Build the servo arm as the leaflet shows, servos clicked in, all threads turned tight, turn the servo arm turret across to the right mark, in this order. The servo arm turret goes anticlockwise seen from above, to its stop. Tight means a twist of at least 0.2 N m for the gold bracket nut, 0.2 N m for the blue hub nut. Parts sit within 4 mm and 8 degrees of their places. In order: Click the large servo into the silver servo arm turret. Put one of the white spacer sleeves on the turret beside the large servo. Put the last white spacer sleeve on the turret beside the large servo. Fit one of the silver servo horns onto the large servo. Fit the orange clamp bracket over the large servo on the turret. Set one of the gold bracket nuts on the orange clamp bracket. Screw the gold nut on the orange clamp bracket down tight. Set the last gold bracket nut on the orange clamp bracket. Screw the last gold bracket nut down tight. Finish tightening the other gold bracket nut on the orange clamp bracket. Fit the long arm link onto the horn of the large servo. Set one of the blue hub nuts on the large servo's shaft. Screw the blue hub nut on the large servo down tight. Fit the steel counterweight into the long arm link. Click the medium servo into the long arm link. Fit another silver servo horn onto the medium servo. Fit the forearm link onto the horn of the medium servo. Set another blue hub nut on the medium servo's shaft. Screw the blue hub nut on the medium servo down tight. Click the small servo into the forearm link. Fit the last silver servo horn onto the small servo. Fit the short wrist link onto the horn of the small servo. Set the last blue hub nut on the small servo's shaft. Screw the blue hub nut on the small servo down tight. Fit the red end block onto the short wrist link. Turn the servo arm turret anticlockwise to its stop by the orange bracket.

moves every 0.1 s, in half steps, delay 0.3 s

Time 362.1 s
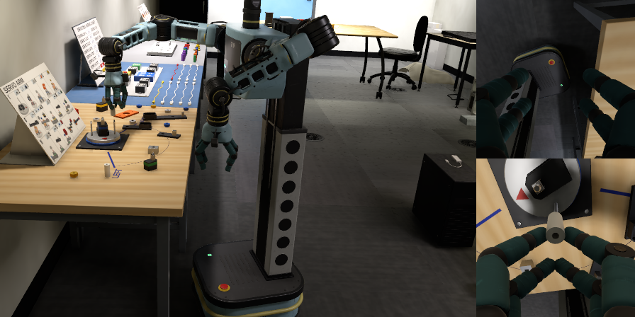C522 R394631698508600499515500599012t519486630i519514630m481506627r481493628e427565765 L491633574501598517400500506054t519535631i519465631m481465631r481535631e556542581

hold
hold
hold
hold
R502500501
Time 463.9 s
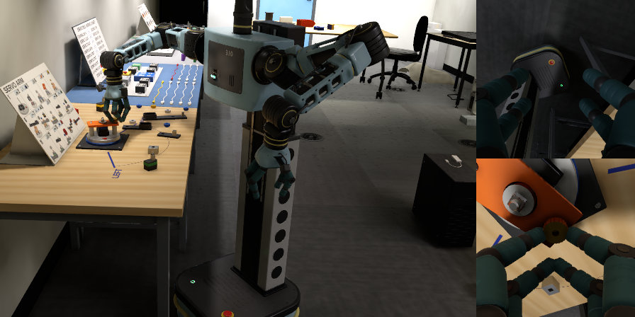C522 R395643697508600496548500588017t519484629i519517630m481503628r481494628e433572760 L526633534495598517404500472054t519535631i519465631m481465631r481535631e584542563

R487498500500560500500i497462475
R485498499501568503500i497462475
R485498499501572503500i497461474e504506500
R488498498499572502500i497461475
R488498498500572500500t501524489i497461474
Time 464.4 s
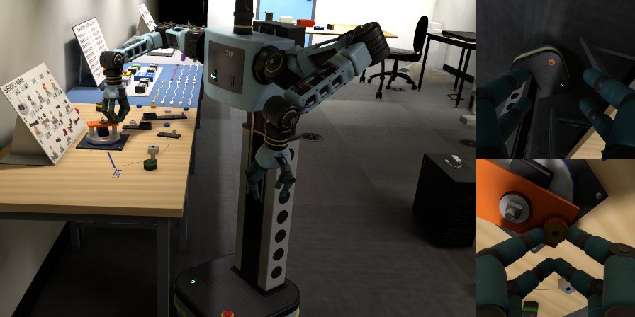C522 R394643696507600494569500573017t518483629i519517630m481503628r481494628e433572760 L526633534495598517404500472054t519535631i519465631m481465631r481535631e584542563

R487500500500564500500i497461474
R487500502500552500500i497461474
R492500507500534500500i497469478m500469476r500532477
Rt499516492i500478486m500470478r500532478
Rt499496504i500508507m500507503r500496503
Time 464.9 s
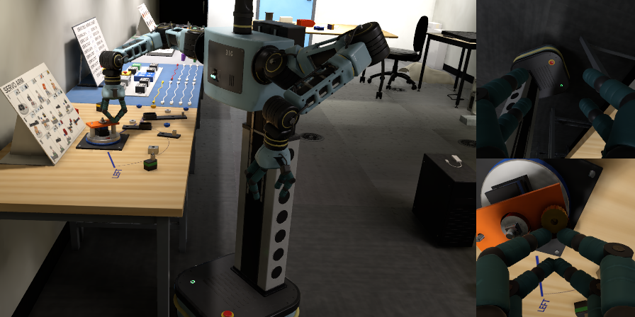C522 R391643694503600492595500532000t519493627i519502624m481503628r481494628e433573760 L526633533495598517404500472054t519535631i519465631m481465631r481535631e584542563

hold
Rt500498503
Rt501504499i500493497m500490496r500511496
Rt501503498i500493496m500491496r500509496
R501498503t501495499i500504499m500503499r500497499
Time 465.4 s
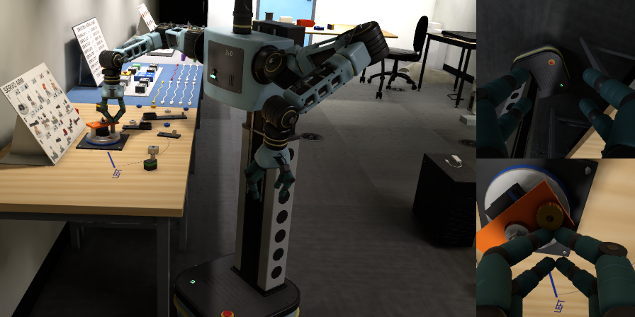C522 R391643694502600491598500521000t518490630i519506629m481507630r481492630e433573760 L526633534495598517404500472054t519535631i519465631m481465631r481535631e583542563

Rt500486501i500518502m500516501r500484501
Rt500485502i500521503m500519502r500481502
Rt500488501
Rt500495501
Rt500498500
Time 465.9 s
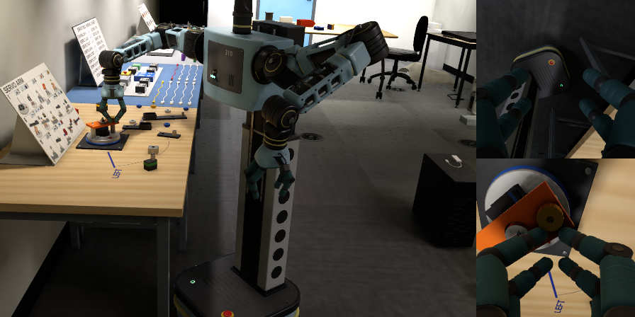C522 R390643695502600491598500522017t518481630i519514630m481514630r481486630e433573760 L526633534495598517404500472054t519535631i519465631m481465631r481535631e584542563

Rm500502500
R500494500
R502484501
R502472501t500498500
R502462501t500499500
R501464503t500501500
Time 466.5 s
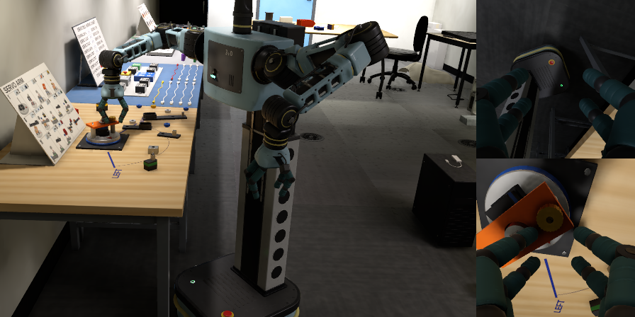C522 R391643695502600492598500522035t518475631i519526631m481526631r481475631e433573760 L526633534495598517404500472054t519535631i519465631m481465631r481535631e584542563

Rt500501500
hold
hold
hold
R507496504502484501500
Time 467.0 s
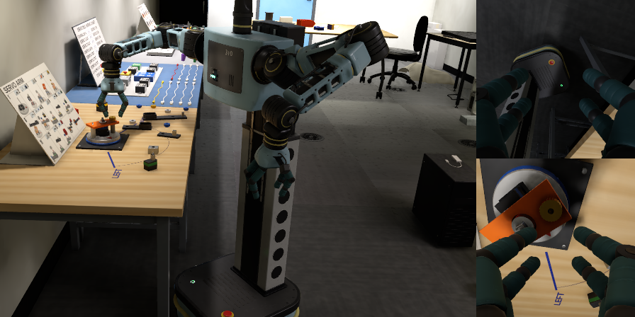C522 R390636695502600491598500522036t518474631i519526631m481526631r481474631e434572761 L526633534495598517404500472054t519535631i519465631m481465631r481535631e584542563

R513492509502464501500
R523490517500434500500e519506511
R529492522500412500500e520508509
R531492526500392500500e522506510
R529492527500384500500e519502508
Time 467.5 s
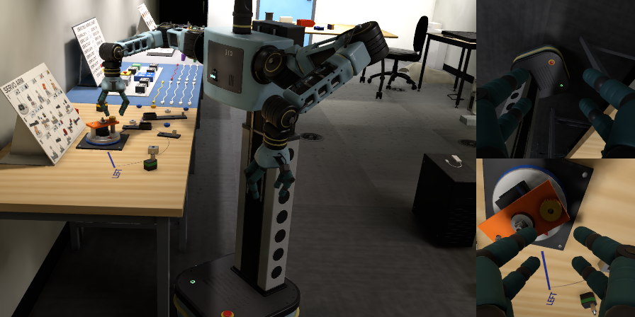C522 R391636696503600492595500533036t518474631i519526631m481526631r481474631e435572761 L526633534495598517404500472054t519535631i519465631m481465631r481535631e584542563

R525494525500378500500m500499500e515500506
R519496524500378500500e510500503
R511498522502376501500e505498503
R505498521503378499500e498500499
R499498518503378499500
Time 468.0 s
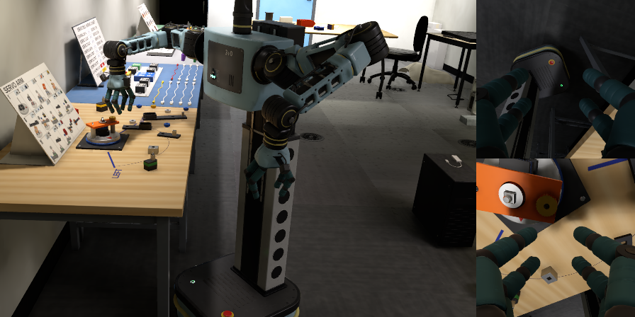C522 R397634701507600496545500589036t518474631i519526631m481526631r481474631e439573763 L526633534495598517404500472054t519535631i519465631m481465631r481535631e584542563

R493498517501378498500
R490498515500376500500
R485500515500376500500
R480504512500376500500e493500496
R472508510500378500500e488502493
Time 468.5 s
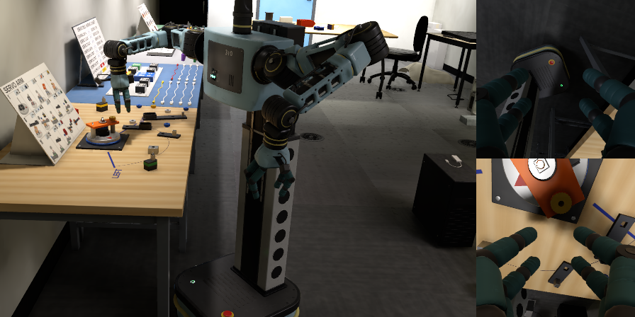C522 R397634705507600504461499592036t518474631i519526631m481525631r481474631e439573763 L526633534495598517404500472054t519535631i519465631m481465631r481535631e584542563

R466512509502378501500e486502492
R461516508502382501500e484500491
R465520506502398501500
R472524505500420500500
R485532503500452500500
